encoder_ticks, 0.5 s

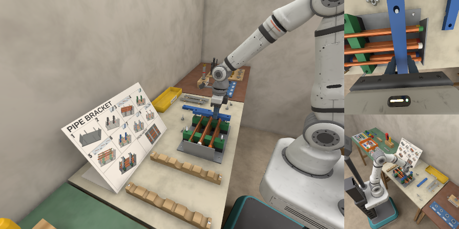R joints 0 12 126 0 41 -14, 457 3 108, 0 0 -100, 25 -97 0, 30. Torso joints 491. Base. Camera 185 661 558, 55 -63 -54, -77 -64 -4
2043,2189,3482,2048,2518,1890,30,491,0,0,2048

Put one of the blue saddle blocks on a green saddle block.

2041,2221,3500,2043,2465,1896,0,491,0,0,2048
